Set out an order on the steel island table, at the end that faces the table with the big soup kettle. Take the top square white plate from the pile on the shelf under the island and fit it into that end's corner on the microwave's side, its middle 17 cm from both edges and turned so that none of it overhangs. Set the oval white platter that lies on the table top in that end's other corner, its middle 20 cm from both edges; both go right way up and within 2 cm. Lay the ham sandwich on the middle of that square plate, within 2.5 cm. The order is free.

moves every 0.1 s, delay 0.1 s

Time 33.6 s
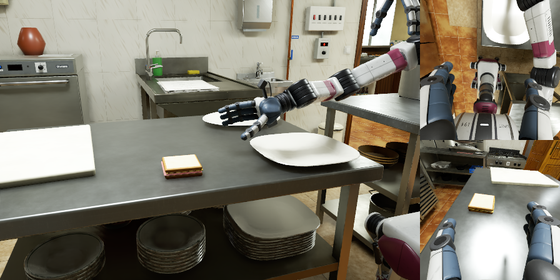C517 R516564475411534471464485592126t500425645i523574646m500574646r477573646e623545550 L626498481500600500470500595126t500576645i523426647m500426647r477426647e678455424

hold
hold
R500499500
Re497492503
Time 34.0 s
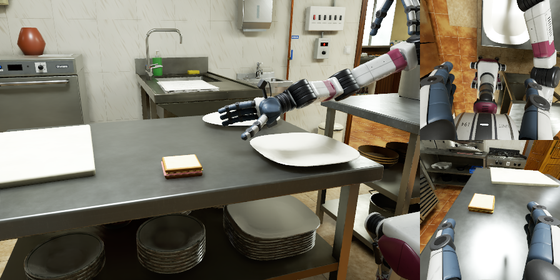C517 R516564475411534471464486592126t500424645i523574646m500574646r477574646e623545550 L625498481500600500470500595126t500576645i523426647m500426647r477426647e678455424

R500500499e493484506
Re492480507
Re492480506
Re493479504
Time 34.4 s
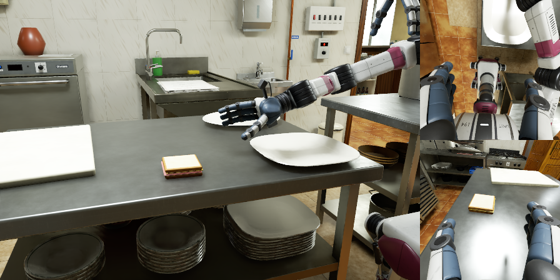C517 R516564475411534471464486592126t500424645i523574646m500574646r477574646e620540552 L625498481500600500470500595126t500576645i523426647m500426647r477426647e678455424

Re494479503
Re495478501
Re496478499
Re497478498
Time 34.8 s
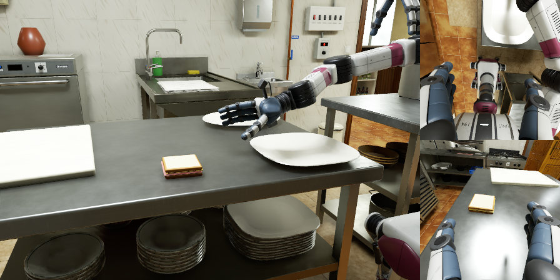C517 R516564475411534471464486592126t500424645i523574646m500574646r477574646e618531553 L626498481500600500470500595126t500576645i523426647m500426647r477426647e678455424

Re497478496
Re498481496
R500500500
hold
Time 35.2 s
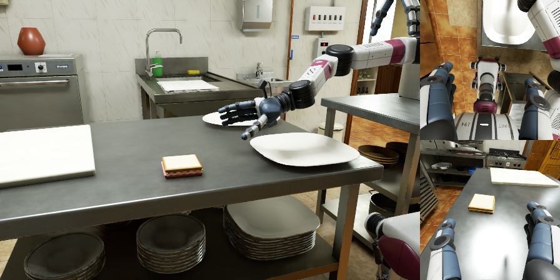C517 R516564475411534471464486592126t500424645i523574646m500574646r477574646e617522552 L625498481500600500470500595126t500576645i523426647m500426647r477426647e678456424

hold
R500499500
L500502500
R500499500e498499502 L500505500e498504498
Re496500504 L499507500e497508498
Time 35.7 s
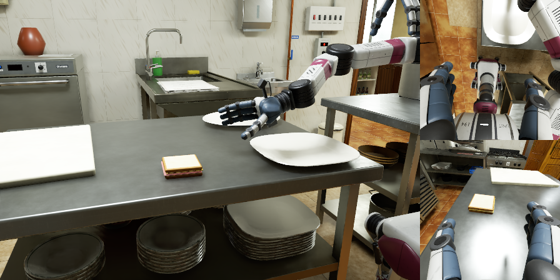C517 R516564475411534471464486592126t500424645i523574646m500574646r477574646e616522552 L626498481500600500470500595126t500576645i523426647m500426647r477426647e678456424

Re494502506 L498509499e496510498
R500498500e494503507 L499511499e496511497
R500497500e493503508 L500512500e495512496
R500497500500500501500e491504508 L500514500e494514496
